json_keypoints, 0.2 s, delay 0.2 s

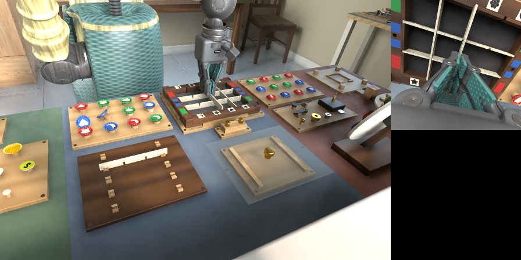R 484 167 40, 0 -1 -100, 0 -100 1, 2. Camera 1049 -156 381, -70 37 -61, 41 91 7
{"arm": {"points": [483.9, 167.8, 159.8, 483.9, 178.0, 39.7, 483.9, 155.7, 39.9]}}

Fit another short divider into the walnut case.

{"arm": {"points": [484.1, 168.1, 155.0, 484.1, 176.9, 34.9, 484.1, 156.9, 35.1]}}
